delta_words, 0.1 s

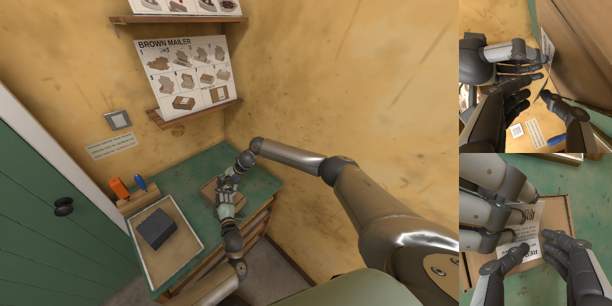R -26 663 492, -45 89 2, -62 -33 72, 20, tips 0 -19 144, 23 19 146, 0 19 146, -23 19 146. L -48 636 429, -26 11 96, -43 87 -22, 16, tips 0 18 145, 23 -15 146, 0 -16 146, -23 -16 147. Base. Head -16 41. Camera 1592, 0 66 75, 100 0 0

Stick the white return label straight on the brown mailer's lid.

R right 2 down 9 near 2 tipaway 0 open 18t500482504i500500500m500500500r500501500 L left 1 down 1 tipaway 0 close 1t500500500i500500500m500500500r500501500 B500500500
